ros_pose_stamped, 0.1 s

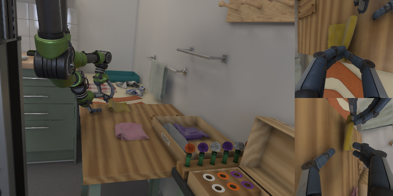R 279 296 44, 74 51 -44, 48 5 87, 43, tips 0 -31 146, 12 30 147, -12 30 147. L 327 402 61, 46 -36 -81, -87 0 -49, 0, tips 0 4 142, 12 -4 144, -12 -7 146. Camera 199 -919 455, 25 93 -28, 97 -23 10
right_pose: {position: {x: 0.2791, y: 0.2963, z: 0.0436}, orientation: {x: 0.481, y: 0.698, z: 0.494, w: 0.192}}
right_gripper: {position: 0.0435}
right_thumb: {thumb_x: 0.0000, thumb_y: -0.0308, thumb_z: 0.1456}
right_index: {index_x: 0.0115, index_y: 0.0295, index_z: 0.1467}
right_middle: {middle_x: -0.0115, middle_y: 0.0300, middle_z: 0.1469}
left_pose: {position: {x: 0.3268, y: 0.4017, z: 0.0608}, orientation: {x: -0.639, y: 0.705, z: -0.304, w: 0.051}}
left_gripper: {position: 0.0000}
left_thumb: {thumb_x: 0.0000, thumb_y: 0.0036, thumb_z: 0.1420}
left_index: {index_x: 0.0115, index_y: -0.0035, index_z: 0.1436}
left_middle: {middle_x: -0.0115, middle_y: -0.0074, middle_z: 0.1456}

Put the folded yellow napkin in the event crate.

right_pose: {position: {x: 0.2794, y: 0.2970, z: 0.0437}, orientation: {x: 0.481, y: 0.699, z: 0.494, w: 0.192}}
right_gripper: {position: 0.0439}
right_thumb: {thumb_x: 0.0000, thumb_y: -0.0302, thumb_z: 0.1456}
right_index: {index_x: 0.0115, index_y: 0.0297, index_z: 0.1467}
right_middle: {middle_x: -0.0115, middle_y: 0.0302, middle_z: 0.1469}
left_pose: {position: {x: 0.3279, y: 0.4016, z: 0.0620}, orientation: {x: -0.638, y: 0.705, z: -0.306, w: 0.054}}
left_thumb: {thumb_x: 0.0000, thumb_y: -0.0056, thumb_z: 0.1372}
left_index: {index_x: 0.0115, index_y: 0.0018, index_z: 0.1411}
left_middle: {middle_x: -0.0115, middle_y: 0.0031, middle_z: 0.1413}
